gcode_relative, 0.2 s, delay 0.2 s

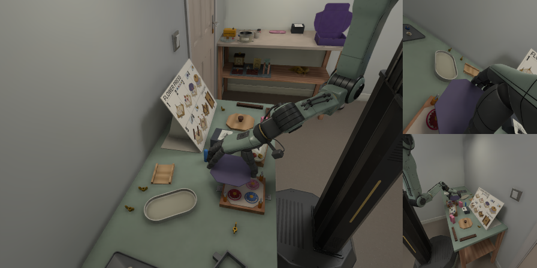R 384 283 101, 9 5 -99, 100 4 9, 115, tips 20 -20 143, 27 131 147, 5 131 147, -16 131 143. Base. Camera 299 803 677, 27 -73 -62, -95 -31 -4

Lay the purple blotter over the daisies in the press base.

G91 G1 X-10.5 Y-3.2 Z-2.6 A-0.4 B0.7 C0.4 S115.2
